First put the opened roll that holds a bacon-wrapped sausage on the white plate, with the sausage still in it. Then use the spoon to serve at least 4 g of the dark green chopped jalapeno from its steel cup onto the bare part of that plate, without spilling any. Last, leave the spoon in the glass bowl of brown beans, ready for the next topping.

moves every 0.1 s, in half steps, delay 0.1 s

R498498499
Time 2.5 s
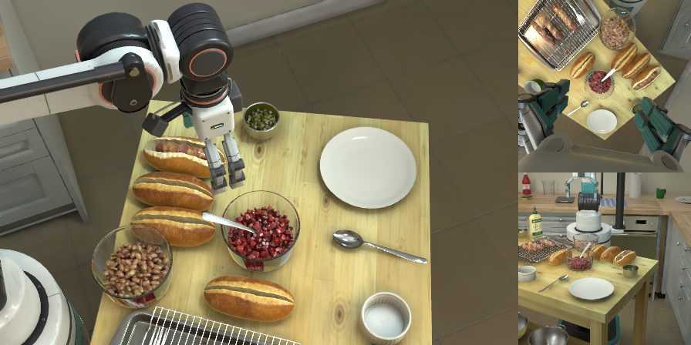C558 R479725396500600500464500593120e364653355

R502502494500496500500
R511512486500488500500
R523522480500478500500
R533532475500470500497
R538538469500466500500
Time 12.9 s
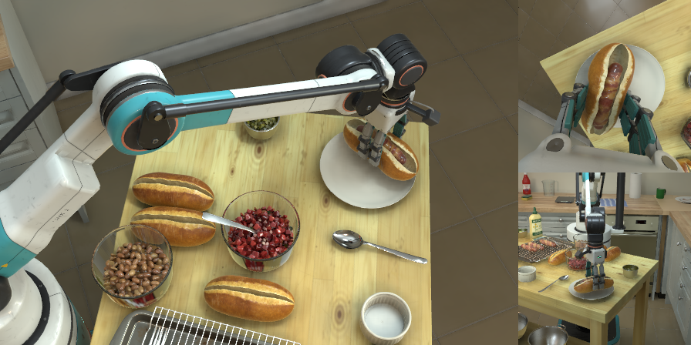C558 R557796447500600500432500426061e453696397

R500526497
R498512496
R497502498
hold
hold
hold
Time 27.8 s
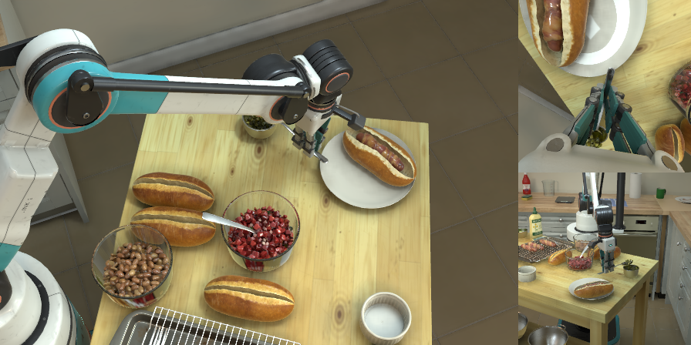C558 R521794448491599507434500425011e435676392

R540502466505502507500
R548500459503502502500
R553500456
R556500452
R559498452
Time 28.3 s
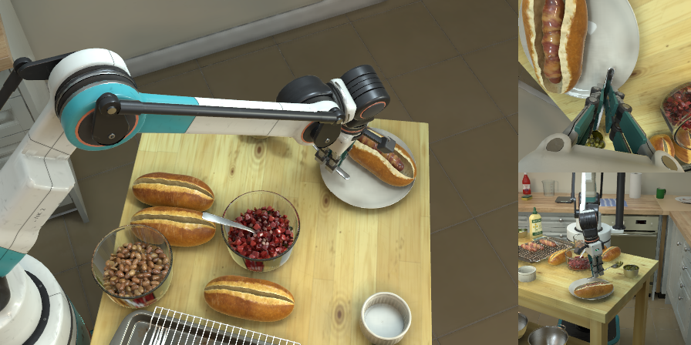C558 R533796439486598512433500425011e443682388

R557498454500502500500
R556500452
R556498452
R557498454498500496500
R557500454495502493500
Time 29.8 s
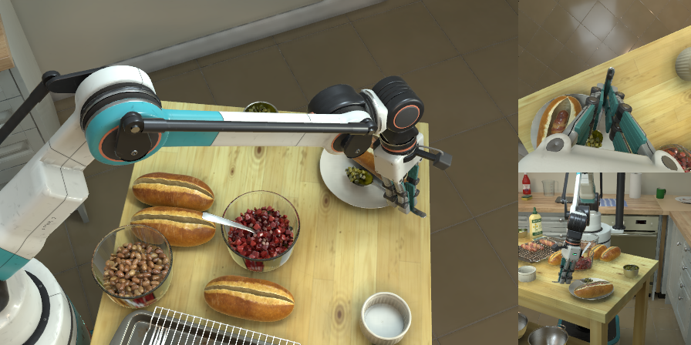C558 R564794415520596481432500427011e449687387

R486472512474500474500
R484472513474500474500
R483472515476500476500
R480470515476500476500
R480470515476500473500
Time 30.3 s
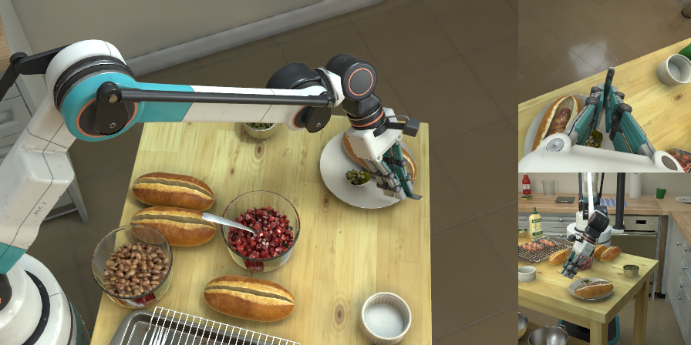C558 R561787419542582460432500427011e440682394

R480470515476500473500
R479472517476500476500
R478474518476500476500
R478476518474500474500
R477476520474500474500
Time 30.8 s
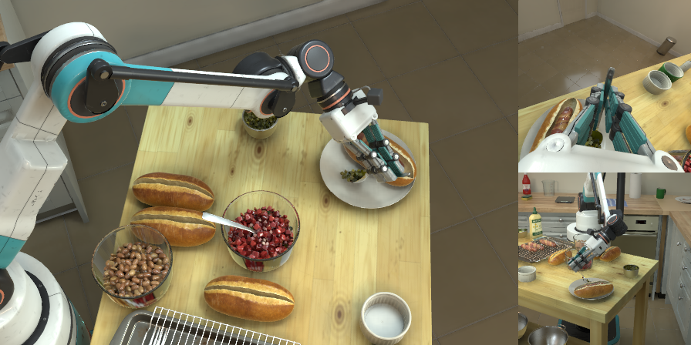C558 R555780424560558445432500427011e436681401

R477478520476502476500
R475478518477502474500
R478480518479500475500
R480478515482500481500
R489470507489500488500
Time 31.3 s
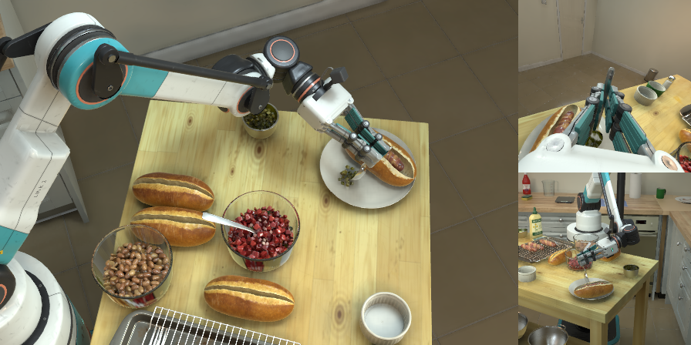C558 R549774430571528435432500427011e435686410

R497462498
R501464493498502499500
R501472496
hold
R500494497
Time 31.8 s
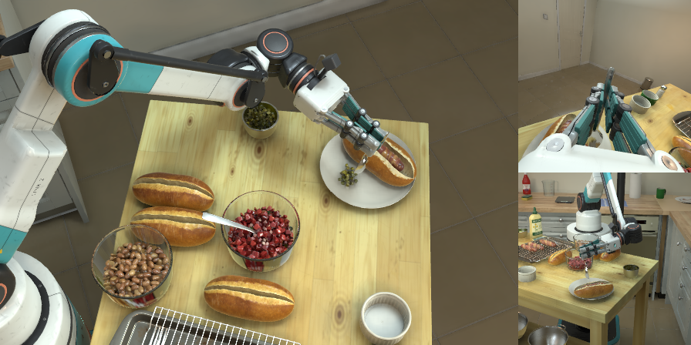C558 R548766430571520433432500427011e433685410

hold
hold
R489494504502498501500
R477492513505498504500
R464490523507500508500
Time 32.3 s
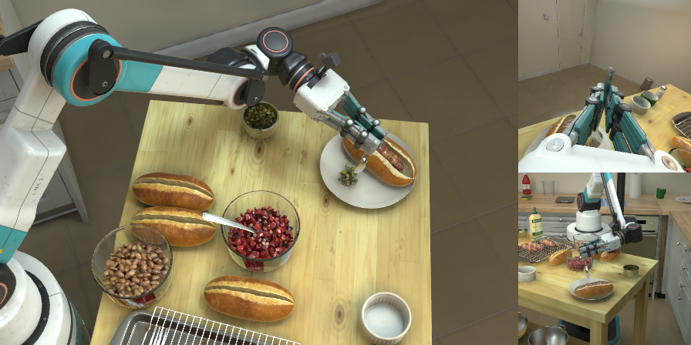C558 R548766431572520433432500427011e432684410

R453488529510500510500
R446486536511498512500
R439484541513498513500
R438484543513500513500
R438486543513500513500
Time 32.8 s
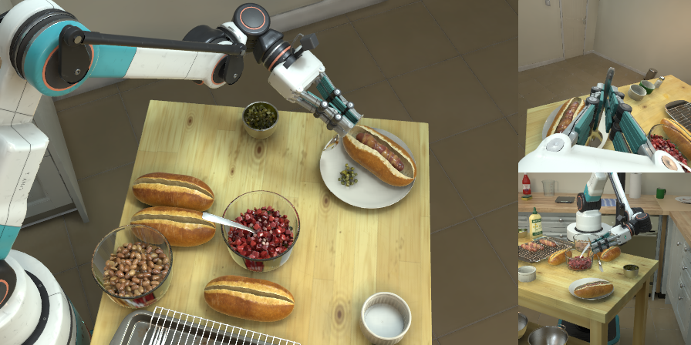C558 R534763440570533437433500426011e423677409

R438488543512498514500
R438488543513498516500
R437488544514500514500
R438490543513500513500
R444494538511498512500
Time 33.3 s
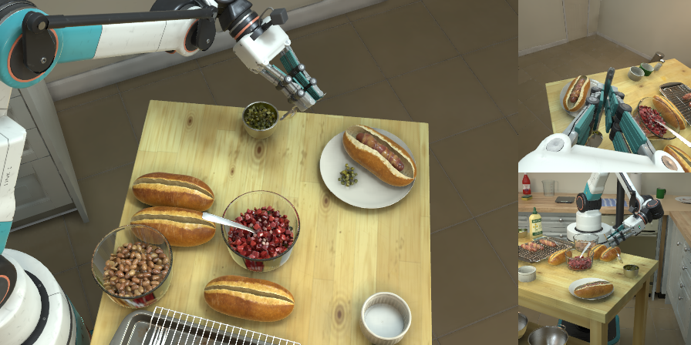C558 R517760453565550443434500425011e413671407

R454498532510498510500
R471506518507500508500
R487512507
R496508502
R498502499
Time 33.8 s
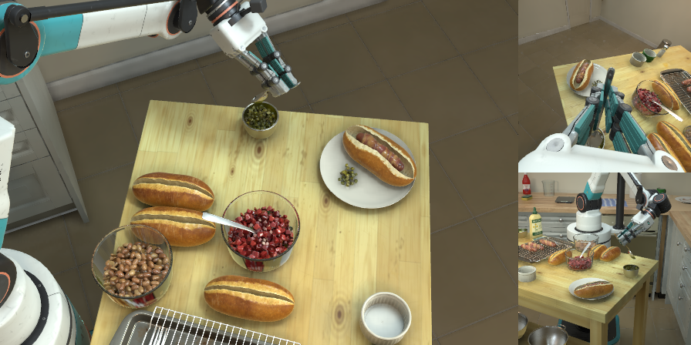C558 R506761461561558447434500424011e409670407

R498498496502500501500
hold
hold
R498498499495500493500
R496498499489500488500
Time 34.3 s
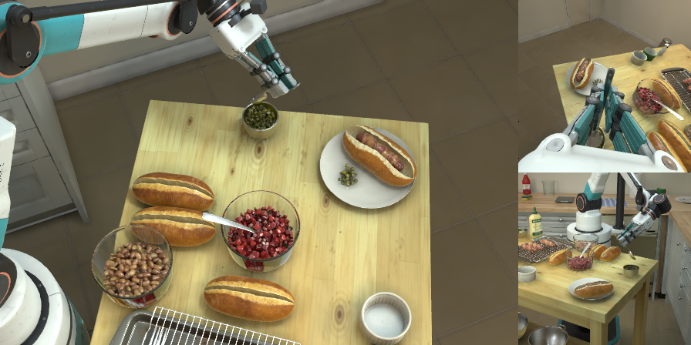C558 R506762461561559447434500425011e409670407

R494500501484500482500
R494504501479500475500
R492508504477500474500
R489512504479500475500
R490518503482500481500
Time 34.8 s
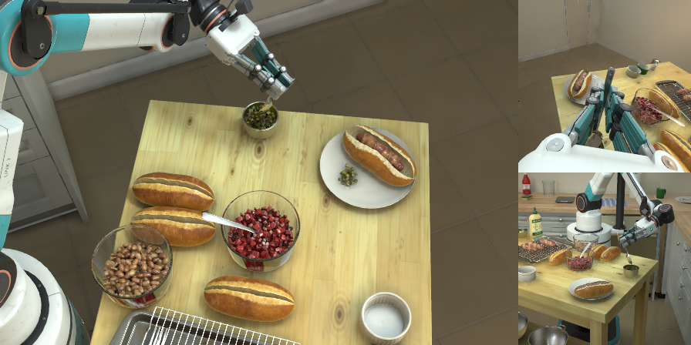C558 R505764462570537439435500424011e410676416

R493524502488502486500
R496526499495502493500
R497524498
R499518494505500504500
R502516494508500509500
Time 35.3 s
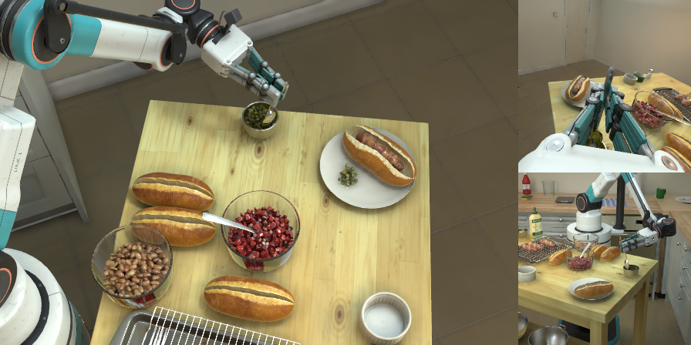C558 R504771462573523436434500425011e413684424

R506514492512500514500
R507514491515500517500
R510516487516500518500
R512516484518500519500
R512516484519500521500
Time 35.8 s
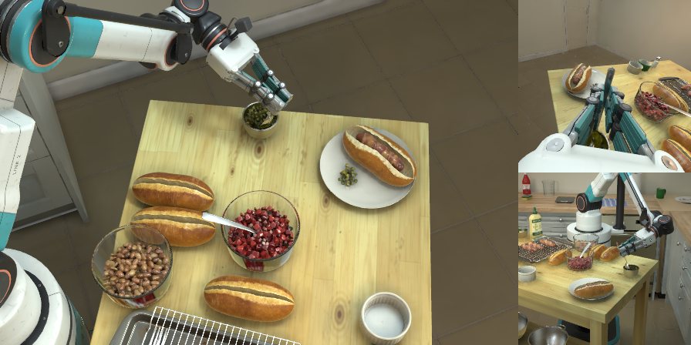C558 R506776461569539439434500425011e414681421

R511516486521498522500
R509516489521498522500
R509516489519500521500
R509518489519500521500
R509518489519500521500
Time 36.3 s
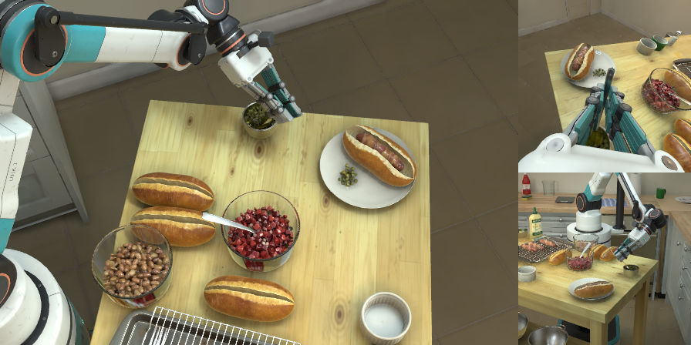C558 R509781458558563449434500425011e415676413

R507514488519500521500
R507512488519500521500
R510508487519500521500
R513506487518498519500
R511504486516500518500
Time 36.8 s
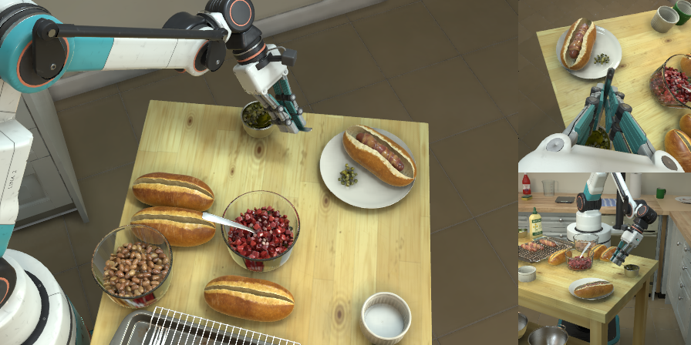C558 R512786456544581462434500425011e418673405

R510500485516500515500
R510500487516500515500
R510502487515500517500
R510504487515500517500
R510506487515500517500
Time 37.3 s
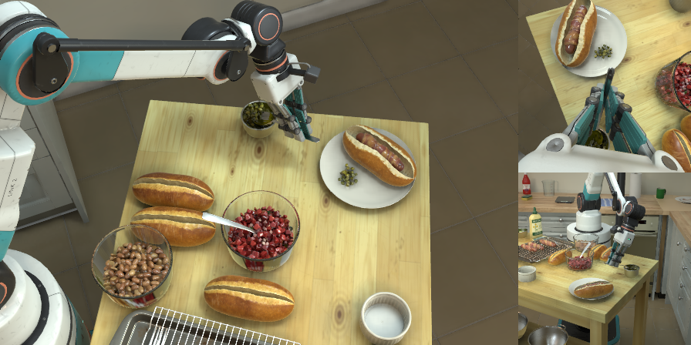C558 R515788453529592474434500425011e421671400

R510506487516500518500
R509508489519500521500
R506510489521500522500
R506510489519500521500
R503508493519500521500
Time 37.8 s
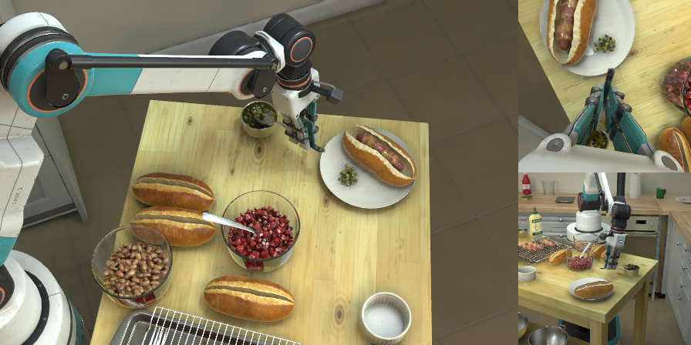C558 R518791450511599490434500425011e426672395

R502506494519500521500
R501502496515500517500
R500500497511500512500
hold
hold
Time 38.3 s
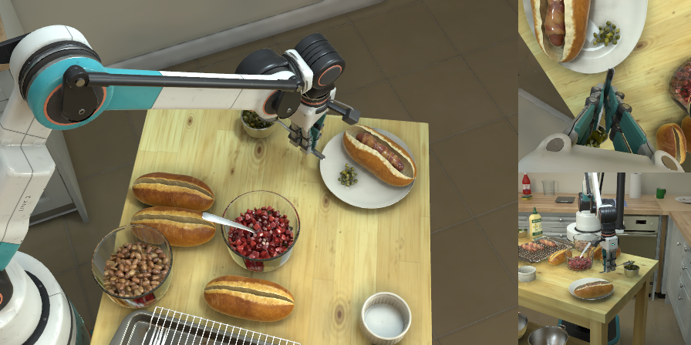C558 R519793450494600505434500424011e432675393

hold
hold
hold
R507500491503500505500
R515504484507500508500
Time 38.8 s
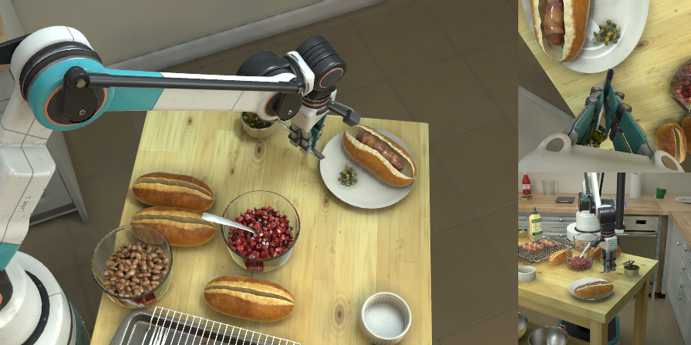C558 R519793449494600506434500424011e432675393

R523506477510500510500
R530506472508500509500
R540504466505502507500
R549500457503502502500
R555498454
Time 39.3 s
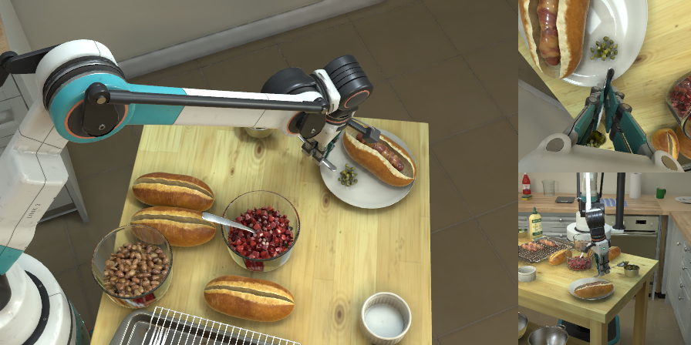C558 R527795443486598512434499425011e440680390

R556498452
R556500452
R555500454500502500500
R556498452
R556498452
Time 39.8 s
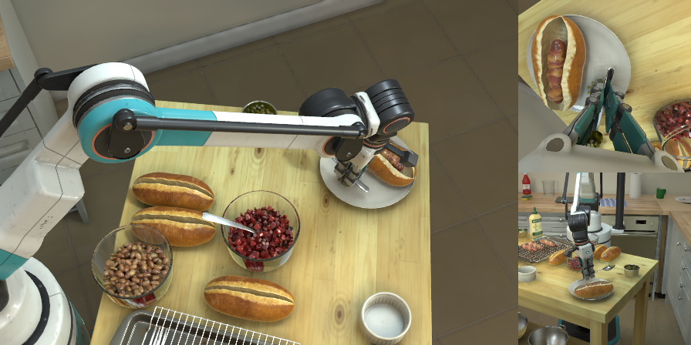C558 R543796431485598513433500425011e449686386

R555498454
R556498452
R555498454498502496500
R555500454495502493500
R551500456492500488500
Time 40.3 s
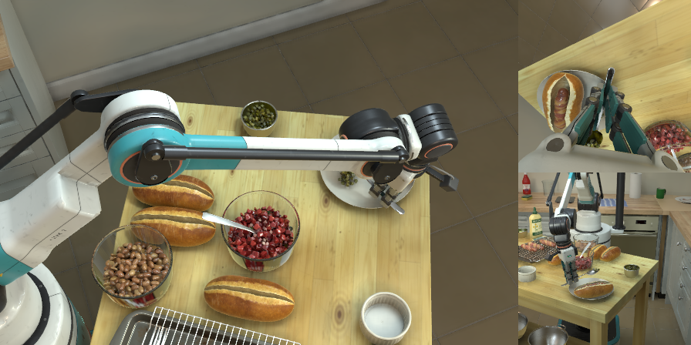C558 R559796419486598512433499426011e457695381

R544498461487500484500
R531494474482500481500
R518492487479500478500
R502490497477500474500
R493488505476500473500
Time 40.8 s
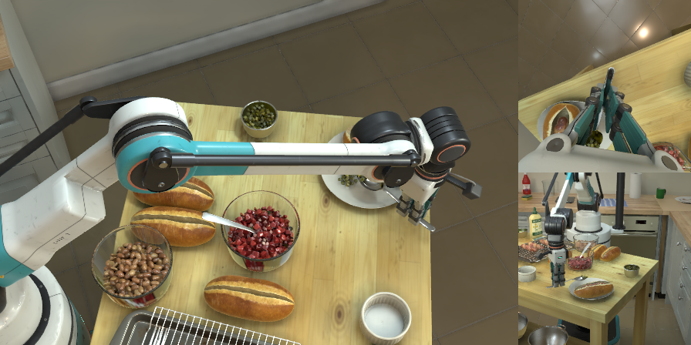C558 R570796410501600499433500426011e458696381

R488484508476500473500
R488480508476500476500
R487476510476500476500
R487472510476500473500
R486472512476500473500
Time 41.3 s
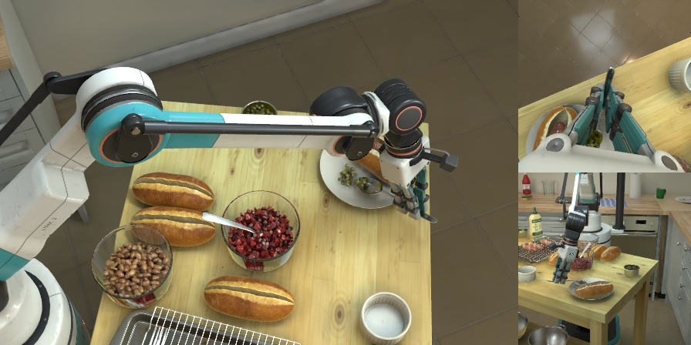C558 R568792411525594477433500426011e449687387

R484472513476500476500
R483472515476500476500
R480470515476500473500
R480470515476502473500
R479470517476502476500
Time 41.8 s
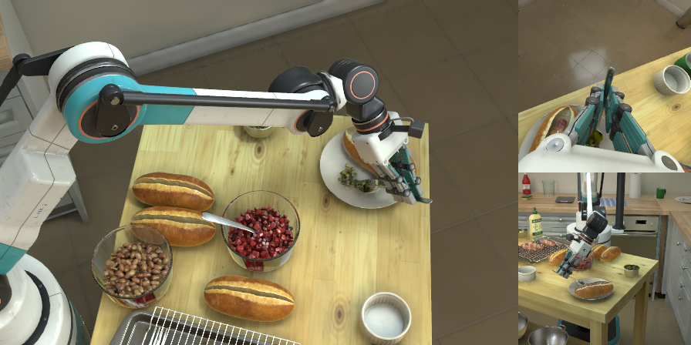C558 R565785415547577457433500426011e441682393

R479474517476500476500
R478474518476500476500
R478474518476500476500
R477476520477500474500
R475478518477500474500
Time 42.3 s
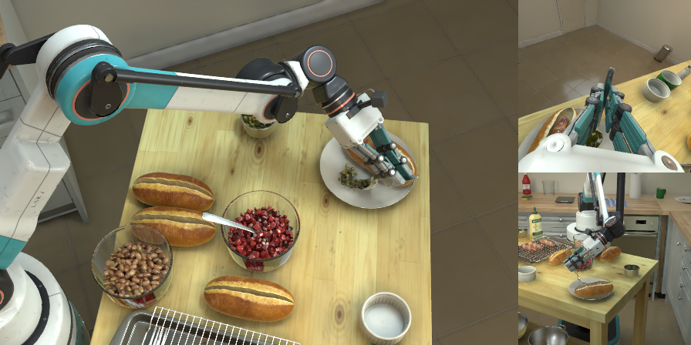C558 R559778420563552442433500426011e437682401

R475478518476502476500
R478480518479502478500
R482480513482500481500
R491470505489500488500
R498462499
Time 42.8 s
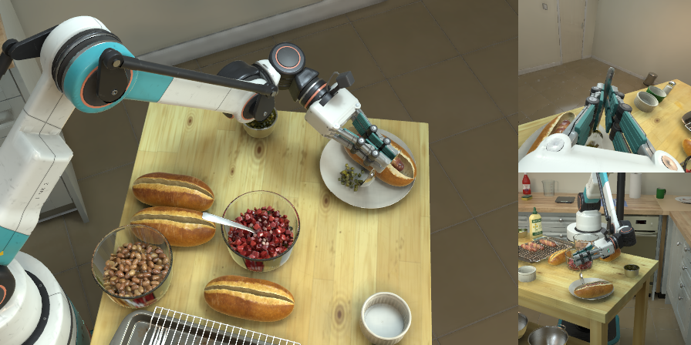C558 R553773426572524435433500426011e437687409

R499464494498500499500
R499474494
R500486497
hold
hold
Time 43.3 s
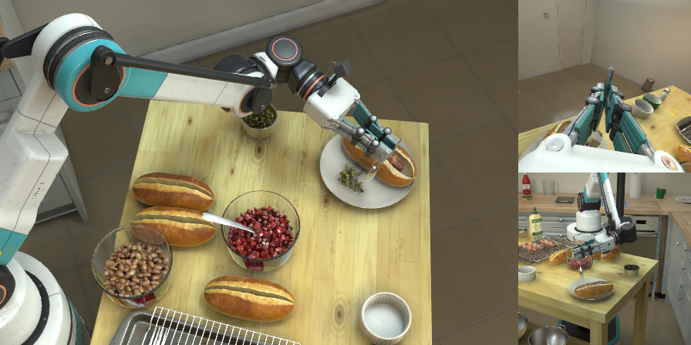C558 R553766426572521434433500426011e435684407

hold
R496482489503500502500
R492466478509502507500
R483456461516502515500
R472452445519502521500
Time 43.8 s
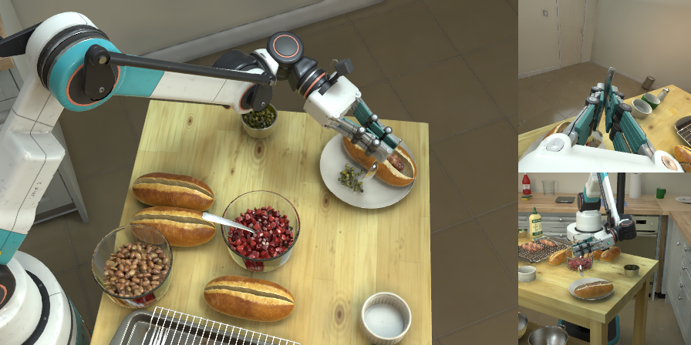C558 R552763424571525434432500427011e432681405

R462466432523504523500
R454484423527508524500
R451498417527508524500
R448504418526508526500
R445508418526508526500
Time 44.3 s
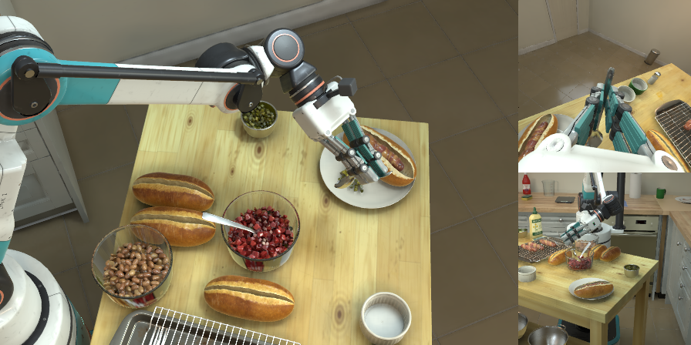C558 R542756405559554440429501430011e418665387

R444510417527508524500
R441512417528510525500
R438514420528510525500
R436516420528508522500
R432518422527508521500
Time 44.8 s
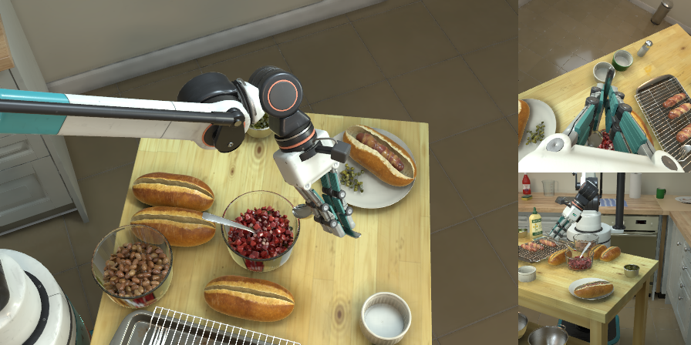C558 R527760383538580454423500436011e404657371

R422516428525508520500
R415514437522510517500
R406508448514510511500
R398504457506508505500
R393496471498508499500
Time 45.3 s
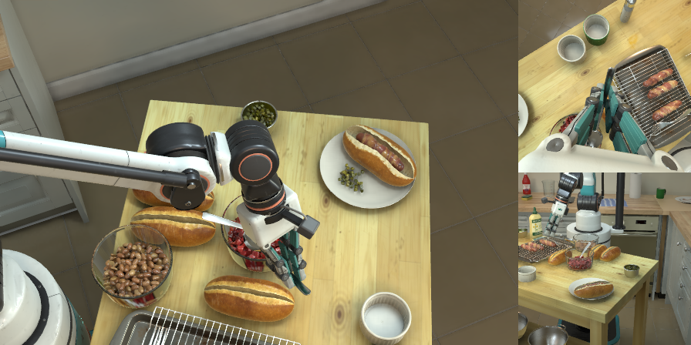C558 R505765364521593471418500442011e388653362

R391490482491508495500
R391486495485508493500
R393484502480508489500
R392484504478506490500
R394484505479506491500
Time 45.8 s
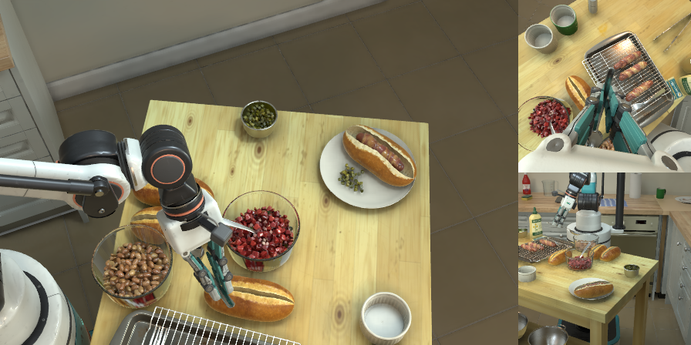C558 R475763360525589461414501448011e358654354

R402488504482506491500
R415494504483506492500
R440500501487504494500
R466506498491502495500
R486506499496502499500
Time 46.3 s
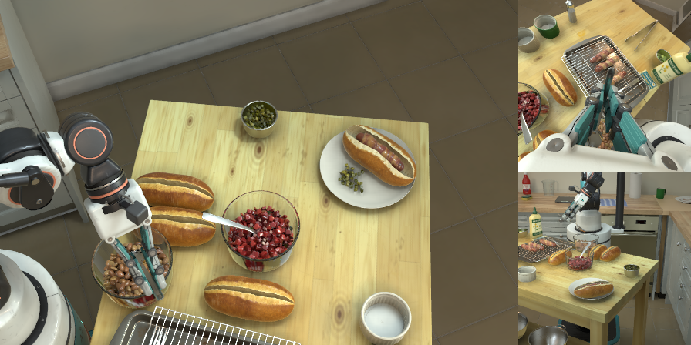C558 R450761361530578446412501452011e342661337

hold
hold
hold
hold
hold
hold
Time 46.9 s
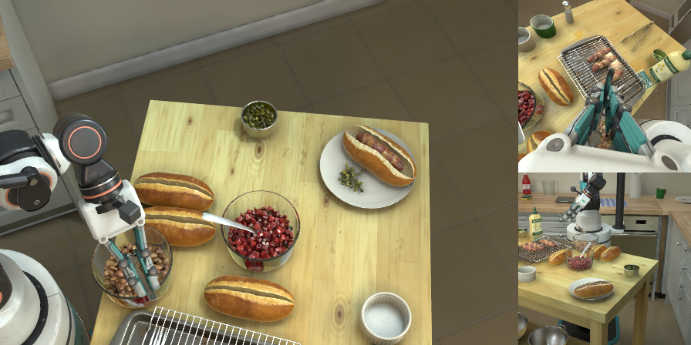C558 R449762361530577444412500453011e343661336

R497498500
hold
hold
hold
R500514500
R499532502
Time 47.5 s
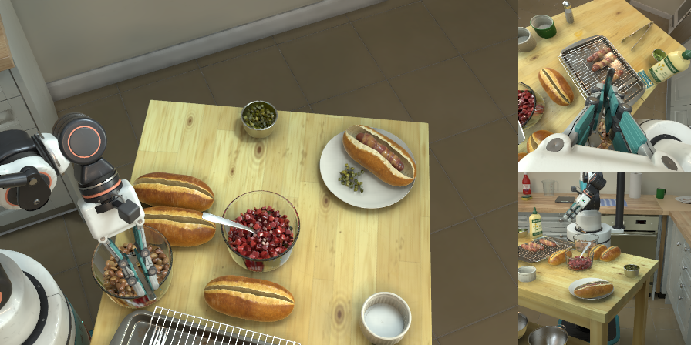C558 R448763361530577444412500453011e343661336

R499548504
R498560506
R495556509503500502500
R493546512507500503500
R491534511511500506500
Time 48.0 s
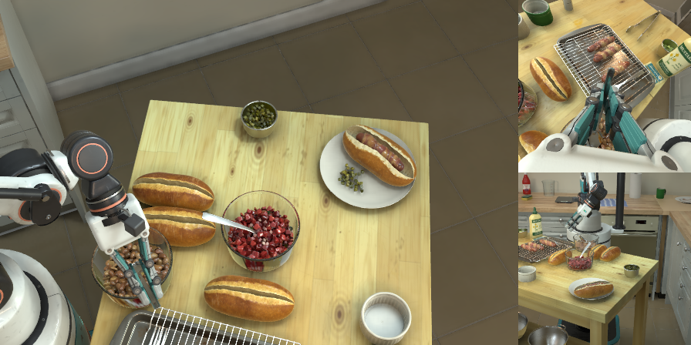C558 R448777363530577444412500452011e357655345

R491524508511500506500
R492520507509500505500
R495518506507500503500
R498510503
hold
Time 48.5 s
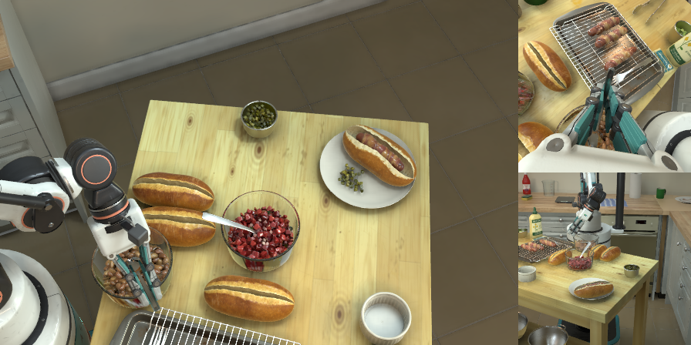C558 R446784366527583451412500452011e363654350

hold
hold
hold
R498498499
hold
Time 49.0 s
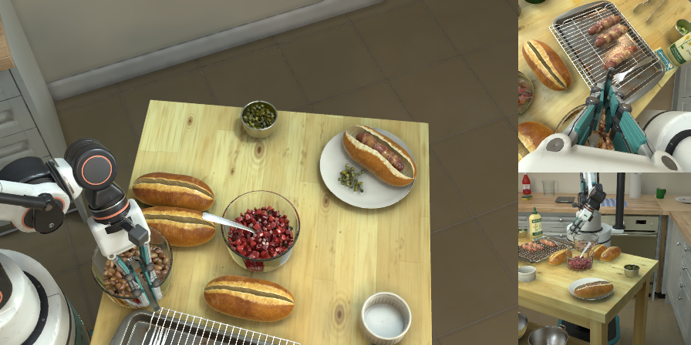C558 R446784366527583451412500452011e363654350

hold
hold
hold
R498498499500500500525
hold
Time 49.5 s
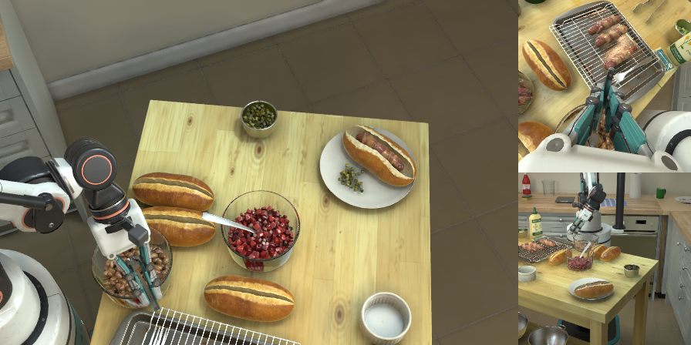C558 R446784366527583451412500452011e363654350

hold
hold
R498496499
R493484505
R489472514500500500514
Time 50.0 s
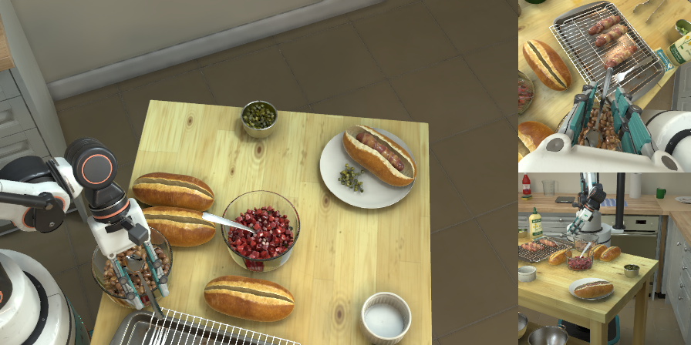C558 R446784366526583451412500452036e363654350

R484456523
R483446530501500498540
R481442531501500498540
R482444529500500500540
R488458521500500500535
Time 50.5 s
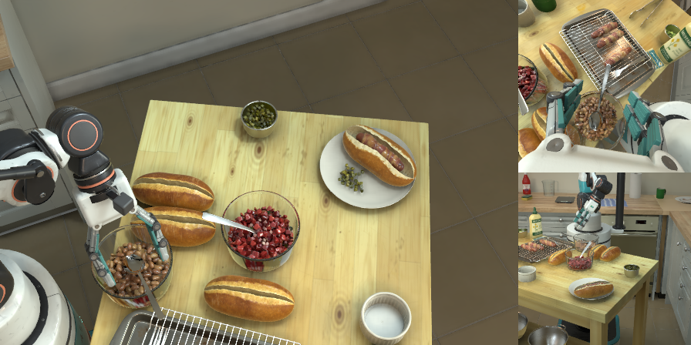C558 R442770374527583451412500452088e352658337

R492472514
R496486505
hold
hold
R498498499
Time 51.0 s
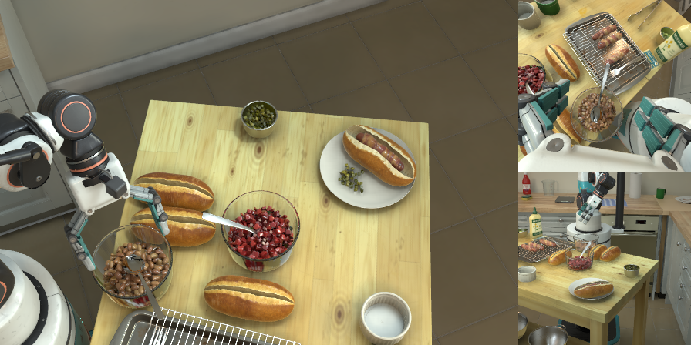C558 R440766377527583451412500452120e350660332

hold
hold
hold
hold
hold
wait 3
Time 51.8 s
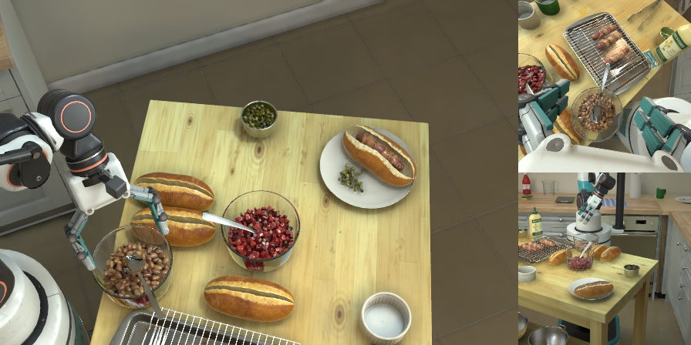C558 R440766377527583451412500452120e350660332

hold
hold
hold
hold
hold
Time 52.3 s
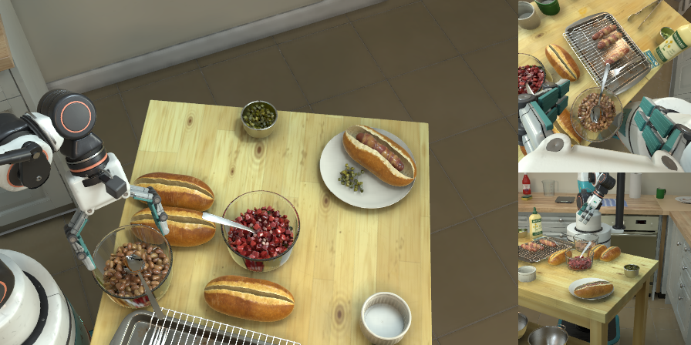C558 R440766377527583451412500452120e350660332

hold
